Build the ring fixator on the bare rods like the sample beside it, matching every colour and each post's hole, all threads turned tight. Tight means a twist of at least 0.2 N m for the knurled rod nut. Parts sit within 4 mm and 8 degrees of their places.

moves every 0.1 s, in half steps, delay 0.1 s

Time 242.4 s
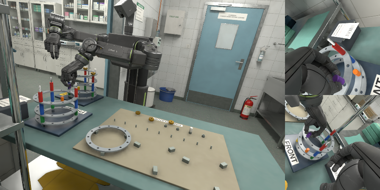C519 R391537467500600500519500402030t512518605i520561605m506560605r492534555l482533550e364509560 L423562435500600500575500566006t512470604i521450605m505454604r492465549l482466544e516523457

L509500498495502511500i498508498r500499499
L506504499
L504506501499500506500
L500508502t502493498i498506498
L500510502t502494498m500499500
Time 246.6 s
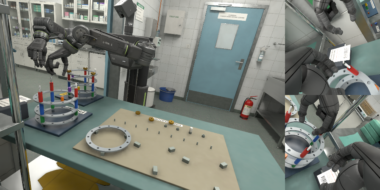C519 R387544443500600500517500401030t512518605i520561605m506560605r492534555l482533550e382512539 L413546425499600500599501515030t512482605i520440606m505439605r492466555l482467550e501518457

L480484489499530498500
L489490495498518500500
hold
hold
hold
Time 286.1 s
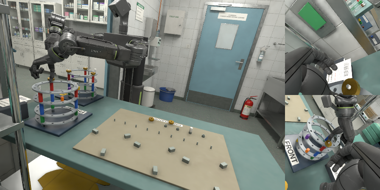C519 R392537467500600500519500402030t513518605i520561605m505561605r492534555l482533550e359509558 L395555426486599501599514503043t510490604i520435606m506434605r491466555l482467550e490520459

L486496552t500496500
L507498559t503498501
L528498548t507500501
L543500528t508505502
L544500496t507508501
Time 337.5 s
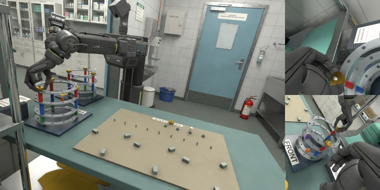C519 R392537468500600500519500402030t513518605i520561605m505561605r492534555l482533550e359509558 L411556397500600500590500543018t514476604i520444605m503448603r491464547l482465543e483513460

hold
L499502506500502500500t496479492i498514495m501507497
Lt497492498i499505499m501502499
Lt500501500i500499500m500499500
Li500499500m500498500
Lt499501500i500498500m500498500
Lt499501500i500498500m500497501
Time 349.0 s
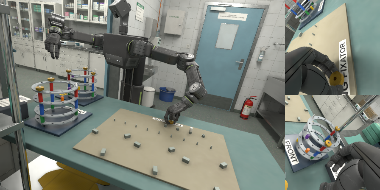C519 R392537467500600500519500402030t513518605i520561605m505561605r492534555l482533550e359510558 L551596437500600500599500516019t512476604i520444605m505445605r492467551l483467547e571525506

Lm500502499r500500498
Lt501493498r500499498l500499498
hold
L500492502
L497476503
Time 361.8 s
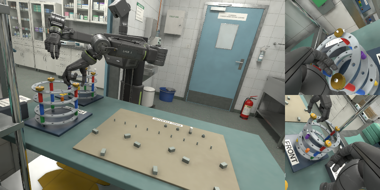C519 R392537467500600500519500402030t513518605i520561605m505561605r492534555l482533550e359509558 L434555419494600498598507516041t513488604i520434606m505434605r491466555l482467550e523519461

L478496472
L470498470t499497500
L459500480t500495500
L455500506
L460498530t501496500e481494495
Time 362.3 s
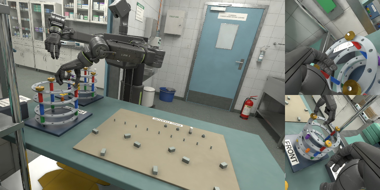C519 R392537467500600500519500402030t513518605i520561605m505561605r492534555l482533550e359509558 L429555414486599498598514516041t511488605i520434606m505434605r491466555l482467550e519520460

L480496551t502497500
L499498559
L521498550t505501500
L538500531t505504500
L543500500t503504500
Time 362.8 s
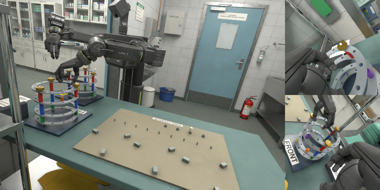C519 R392537468500600500519500402030t513518605i520561605m505561605r492534555l482533550e358509558 L428555423486599497598514516037t514484604i520434606m505434605r491466555l482467550e522519461

L539500474t499504500
L521500455
L503498449t494503501
L481500457
L461500473t489494500
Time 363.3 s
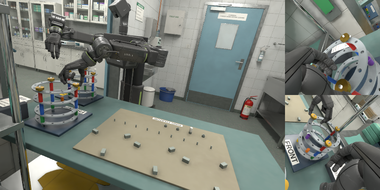C519 R392537468500600500519500402030t513518605i520561605m505561605r492534555l482533550e359509558 L432555416486599498598514516048t515495605i520434606m505434605r491466555l482467550e522520461

L454500502t493491499
L460496530t497493499
L480496551t502498500e506494501
L499496559t504500500e523490505
L522500548t506503501
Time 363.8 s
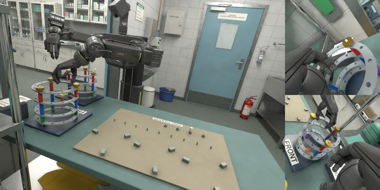C519 R391537467500600500519500402030t513518605i520561605m505561605r492534555l482533550e358509558 L425555419486599497598514516036t508483604i520434606m505434605r491466555l482467550e518520460

L536502531t506506501
L543500500t504507501
L541500475
L523498456t499502500
L502498449t496501500
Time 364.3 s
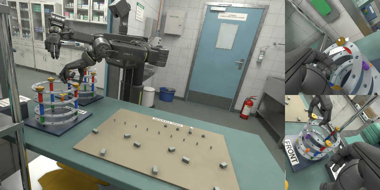C519 R392537468500600500519500402030t513518605i520561605m505561605r492534555l482533550e359509558 L432555420486599497598514516043t520490605i520434606m505434605r491466555l482467550e524519462

L479498458t492499500
L461500474t491494499
L454500502t494491499
L461498528t498492499
L480496551
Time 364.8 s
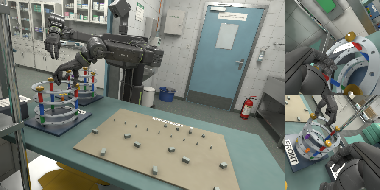C519 R391537467500600500519500402030t513518605i520561605m505561605r492534555l482533550e358509558 L426555416486599498598514516040t509486604i520434606m505434605r491466555l482467550e517520460

L501496560t502499500
L522498548t504501501
L536500529t505505501
L543502500t505507502
L539502474t502508501
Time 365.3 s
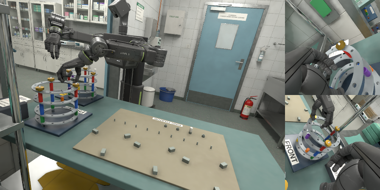C519 R392537468500600500519500402030t513518605i520561605m505561605r492534555l482533550e358509558 L429555423486599497598515516036t515483604i520434606m505434605r491466555l482467550e524520462

L523500456t500507501e487498495
L504500448t496506500e471494491
L482500455t492504500e456498488
L464502471t491497500
L455498500t491492500
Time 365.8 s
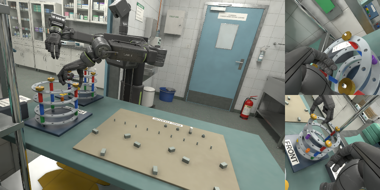C519 R392537467500600500519500402030t513518605i520561605m505561605r492534555l482533550e359509558 L430555415486599498598514516050t514497605i520434606m505434605r491466555l482467550e520519461

L459496527t495490500
L476496550t498490500
L496496561t502492500
L521498550t506496500
L538500531t507501500
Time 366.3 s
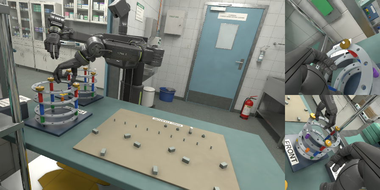C519 R391537468500600500519500402030t513518605i520561605m505561605r492534555l482533550e358509558 L426555422486599497598514516034t508480604i520434606m505434605r491466555l482467550e520519461

L545502500t506504500
L542502477500500498500t503506501
L537502474504500484500t500509501
L533504481504500472500t496510501
L523502489504500474500t492508500
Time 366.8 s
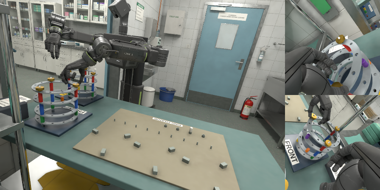C519 R392537468500600500519500402030t513518605i520561605m505561605r492534555l482533550e359509558 L434555420492600498598508516040t517487604i520434606m505434605r491466555l482467550e524519462

L513500497502500482500t494503500
Lt498499500
hold
hold
hold
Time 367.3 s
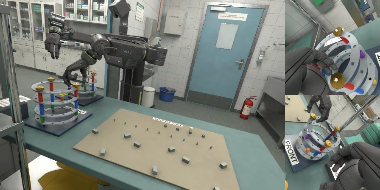C519 R392537468500600500519500402030t513518605i520561605m505561605r492534555l482533550e359509558 L436556420500600499599500516041t512488604i520434606m505434605r491466555l482467550e522518461

L489496502498500516500t500499500
L480494499496500528500
L479494485496500528500e502510500
L478496470e482504496
L470496470t500497500
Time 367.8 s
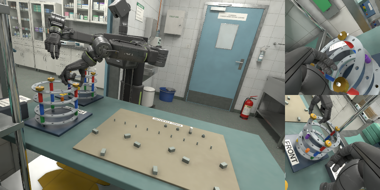C519 R392537467500600500519500402030t513518605i520561605m505561605r492534555l482533550e359509558 L433555418488599498598512516044t513491605i520434606m505434605r491466555l482467550e524519462

L457498480
L454498506t501495500
L460498530t502495500
L480498551
L501498560
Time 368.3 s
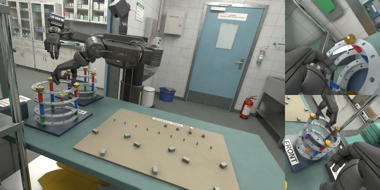C519 R391537467500600500519500402030t513518605i520561605m505561605r492534555l482533550e358509558 L425555418486599498598514516037t511484604i520434606m505434605r491466555l482467550e518519460

L524500549t504501500
L536500529t503504500
L541500499t500503500
L540500478500500498500
L536500476502500484500t498503500
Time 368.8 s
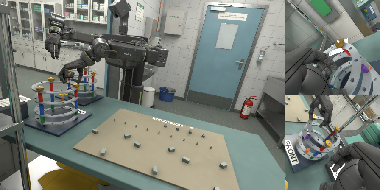C519 R392537468500600500519500402030t513518605i520561605m505561605r492534555l482533550e359509558 L431555422486599498598514516037t517484604i520434606m505434605r491466555l482467550e524519462

L533500483504494472500t495504500
L525500491506464475500t491504500
L513500499506430483500t495501500e498478500
L505498503502402492500t499500500e504478501
L501496506500388498500t501499500
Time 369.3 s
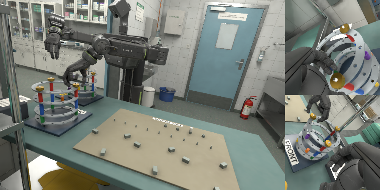C519 R392537467500600500519500402030t513518605i520561605m505561605r492534555l482533550e359509558 L436556420501600500589499545041t511488604i520434606m505434605r491466555l482467550e524516462

L499494504500384502500
L498496501497382503500
L496496501498382501500e442472486
L498496501498386501500e427454487
L500494502498416501500
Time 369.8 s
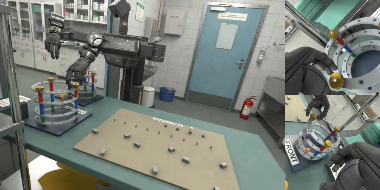C519 R392537467500600500519500402030t513518605i520561605m505561605r492534555l482533550e359509558 L436556420500600501530499595040t512487604i520434606m505434605r491466555l482467550e517512460

hold
L501496502498480500500
L501498502
hold
hold
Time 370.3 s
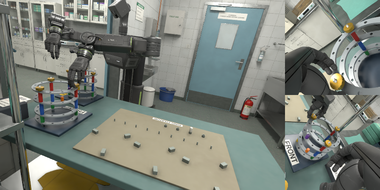C519 R392537467500600500519500402030t513518605i520561605m505561605r492534555l482533550e359509558 L436556420500600499509501600040t512487604i520434606m505434605r491466555l482467550e513509460

Lt500494500i500506500m500505500
L497498505t500489500i500512500m500511500e492488500
Lt500489500i500511500m500511500
L499498504t501493499i499504499m500503499
Lt502483495i499507497m499506497r500500498l501500498
Lt504472488i498512495m499511494
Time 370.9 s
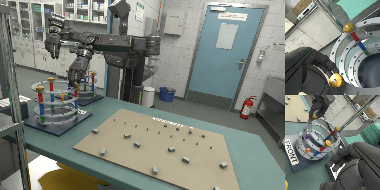C519 R392537468500600500519500402030t513518605i520561605m505561605r492534555l482533550e359509558 L436556420500600499509501600022t512479605i520445606m505444605r491466555l482467550e513507460

Lt504470487i498514495m499512495r500500497
Lt504469487i498515495m500513495l500500498
Lr500500498
Lr500500498l500500498
L500502502t505469486r500500498l501499498
L500504502500506500500t504470487r500500498e498494500
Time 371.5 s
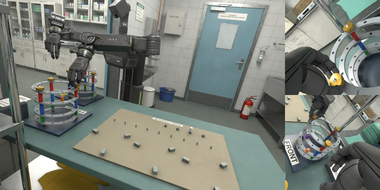C519 R392537467500600500519500402030t513518605i520561605m505561605r492534555l482533550e359509558 L436556420500600500509500600018t512477604i520446605m505446604r492467551l482467546e513507460

L500504502500532500500e518486504
L498504501500564500500t504472488i498513495m500511495r500499498l500500498
L500504502500588500500m500511496
L500504502500600500500t504473489i498513496l500499499
L500504502500604500500r500499499
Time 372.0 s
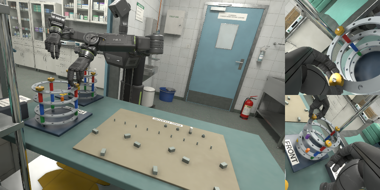C519 R392537468500600500519500402030t513518605i520561605m505561605r492534555l482533550e359509558 L436556420500600500535500594018t511477604i521446605m505445604r492466548l482466543e518506461

L498502501498606500500
L498502501498606501500
L498502501500608502500t502474490m499510496r500499499
L498502501500608502500
L498502501500608502500t499476491i497512496m500509497
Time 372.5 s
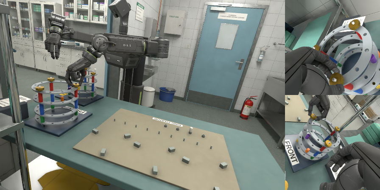C519 R392537467500600500519500402030t513518605i520561605m505561605r492534555l482533550e359509558 L436556420501600500591499541017t516476604i521446605m504446604r492465547l482465543e523511462

L498502501500608502500t497477491m501508497e446518485
L497502503499602504500m501507497
L497502503499576504500t495477491
Le466502494
Lt493475489i498513495
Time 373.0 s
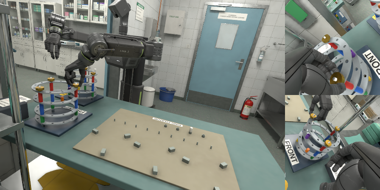C519 R392537467500600500519500402030t513518605i520561605m505561605r492534555l482533550e359509558 L436556420500600499597500477017t518476604i520446605m504447604r492464547l482465543e515513459

hold
Lt492473488i498514495m500509497
Lt493471487i498514495m500511496
L498500501
Lt495485495i499507498m500506498
Lt501500500i499500500m500500499
Lt500501500i500499500m500499500
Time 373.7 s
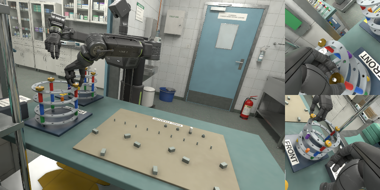C519 R392537468500600500519500402030t513518605i520561605m505561605r492534555l482533550e359509558 L436556420500600499596500473018t518477604i520446605m504446604r492464547l482465543e514513459

Lt499501500i500498500m500498500
Lt498501500i500498500m500497501
Lt498501500i500497500m500497500
Lt497505500i500495500m500495500r500500502l500501501
Lt495505500i500495500m501496501r500501503l501502503
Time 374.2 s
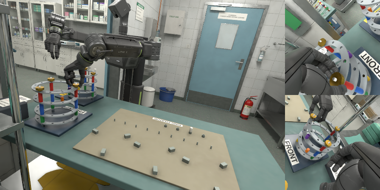C519 R392537467500600500519500402030t513518605i520561605m505561605r492534555l482533550e359509558 L436556420500600499596500473025t518480604i520443605m504443604r492464547l482465543e514513459

Lm501496501r500502504l500501504
Lt497501500r500501505
Lt499500500l500500502
L501494504r500500504
L501492504500484500500r500500502l500500501
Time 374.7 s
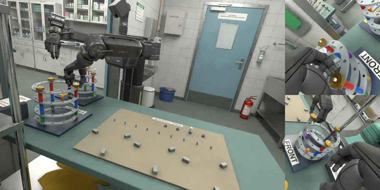C519 R392537467500600500519500402030t513518605i520561605m505561605r492534555l482533550e359509558 L436556420500600499596500472033t513484604i520438605m505438605r492466554l482467548e514513459

L500494502500454500500l500500501
L500496502500426500500l500500501
L501496502500410500500l500500501
L501498504500404502500t500495500i500504500m500505500l500501501e542474514
L499496504499402504500
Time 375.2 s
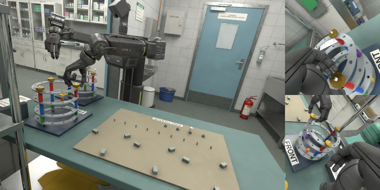C519 R392537467500600500519500402030t513518605i520561605m505561605r492534555l482533550e359509558 L436556419501600499599499511033t513484604i520438605m505438605r492466555l482467549e520511461

L497496503499418504500i500504500m500505500
L498496501501446504500t500496500i500504500m500505500
Lt500501500i500504500
L500498502t501499500i499500500m500500499
L499500504t502490498i499502500m500503499
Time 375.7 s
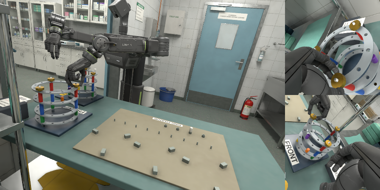C519 R392537467500600500519500402030t513518605i520561605m505561605r492534555l482533550e359509558 L436556419499600500585501552023t512481605i520445605m505446605r492466555l482468550e524507463

L499502504t502481495i499506498m500506497r500500497l501499498
L499504504499516498500t502484496i499506498m500505498
L499504504499544498500t503482495i499507498m499506498
L499502504500570498500t504480493i499509497m499507497r500500498l500500498
L499502504500586500500t503477492i499510497m500509497r500500498
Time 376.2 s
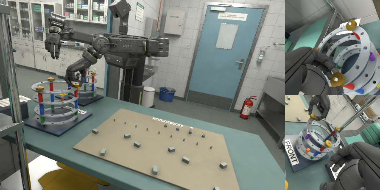C519 R392537468500600500519500402030t513518605i520561605m505561605r492534555l482533550e359509558 L436556419501600499593500537018t513477604i520445605m505448604r492466552l482467547e524509462

L497502503500592502500t502475490i499513496m500509496r500500498l500500498
L497500505500594502500t501473489i498515495m500510496r500500498l500499498
L498500508500580502500t500472488i498516494m500509496r500500498
L498500510501554502500i498517494r499500498l500499498e457504490
Lt497472488m500507497r499499498e473498494
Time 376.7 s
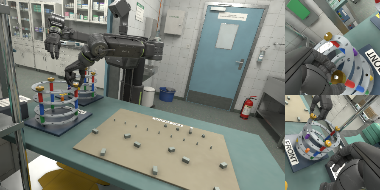C519 R392537467500600500519500402030t513518605i520561605m505561605r492534555l482533550e358509558 L436556419500600499598500482016t517476604i519444605m505451603r492466549l482466544e516513460

L500498510500512500500
Lt495472488i499516494m500506497r500499499l500499499
Lt495474489m500505497r500499499
Lt496481493i499512496m500504498
Lt499493498i500504499m500502499l500501500
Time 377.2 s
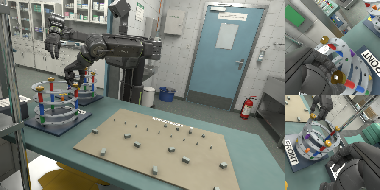C519 R392537467500600500519500402030t513518605i520561605m505561605r492534555l482533550e358509558 L436556419499600499597500478017t516477604i519444605m505451603r491465547l482465543e515512460

Lt501500500i500499500m501500500r500501501
Lt501501500i500499500m500499500
Lt500501500i500498500m500498500
Lt500501500i500498500m500498500
Lt499505500i500494500m500492501r500500501l501500501
Lt497505500i500496500m501490501r500500503l501501503
